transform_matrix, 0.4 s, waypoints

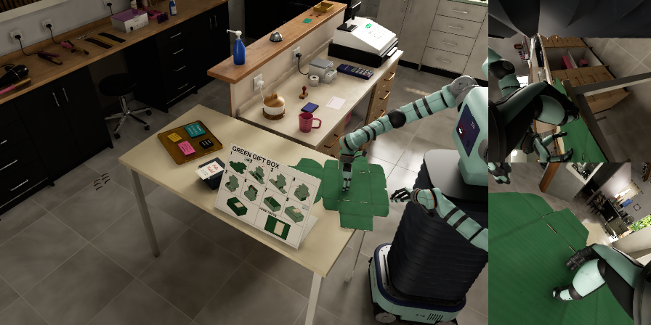R 492 12 877, 0 -2 -100, 6 100 -2, 45, tips 12 10 105, 17 68 105, 4 68 106. L 286 77 881, 69 -8 -72, 11 99 0, 0, tips 12 -36 104, 18 -43 106, 3 -41 105. Base. Camera 728 1325 2113, 14 -74 -65, -99 -16 -2
right matrix: -0.998 0.061 -0.003 0.492 0.061 0.998 -0.022 0.012 0.002 -0.023 -1.000 0.877; gripper: 0.045; thumb: 0.012 0.010 0.105; index: 0.017 0.068 0.105; middle: 0.004 0.068 0.106
left matrix: -0.713 0.109 0.692 0.286 0.075 0.994 -0.079 0.077 -0.697 -0.004 -0.717 0.881; gripper: 0.000; thumb: 0.012 -0.036 0.104; index: 0.018 -0.043 0.106; middle: 0.003 -0.041 0.105
base: 0.000 0.000 0.000

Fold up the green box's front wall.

right matrix: -0.998 0.060 -0.003 0.492 0.060 0.998 -0.023 0.013 0.002 -0.023 -1.000 0.875; thumb: 0.013 0.011 0.105; index: 0.018 0.067 0.105
left matrix: -0.713 0.109 0.693 0.286 0.075 0.994 -0.079 0.078 -0.697 -0.004 -0.717 0.881; thumb: 0.013 -0.040 0.103; index: 0.018 -0.040 0.105; middle: 0.003 -0.040 0.104
base: 0.000 0.000 0.001
